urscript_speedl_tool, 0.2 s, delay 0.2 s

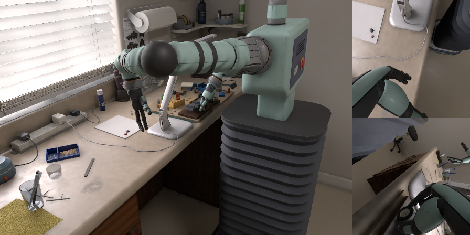R 105 562 1275, -30 92 24, -54 4 -84, 18, tips 13 18 105, 13 58 105, 6 37 53. L -115 441 908, 39 57 -72, 27 -82 -50, 81, tips 13 10 103, 18 -89 104, 3 -90 105. Base. Camera 612, -2 43 90, 100 4 0

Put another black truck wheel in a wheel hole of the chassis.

speedl(in_tool([-0.005, 0.003, 0.009, 0.00, 0.00, 0.00]), a=5) # right
rq_move(248) # right
set_thumb([0.000, 0.000, 0.000]) # right
set_index([0.000, 0.000, 0.000]) # right
set_middle([0.000, 0.000, 0.000]) # right
speedl(in_tool([0.000, 0.000, 0.000, 0.00, 0.00, 0.00]), a=5) # left
rq_move(0) # left
set_thumb([0.000, 0.000, 0.000]) # left
set_index([0.000, 0.000, 0.000]) # left
set_middle([0.000, 0.000, 0.000]) # left
set_base([0.000, 0.000, 0.00])
